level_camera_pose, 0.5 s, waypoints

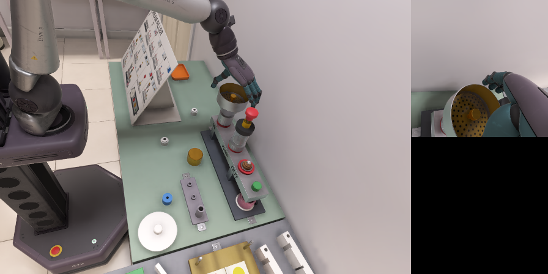R 175 441 568, -2 100 1, 95 2 -31, 96, tips 15 -21 118, 21 114 119, 4 115 120, -13 116 117, -28 113 96. Base. Camera 1476, 15 75 64, 98 -19 0
R544610392498600501595502469096t500500500i500500500m500500500r500500500l500500500 B500500500

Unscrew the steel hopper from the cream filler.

R544610392500600500565500424096t500512506i500487506m500486506r500485505l500484510 B500499500
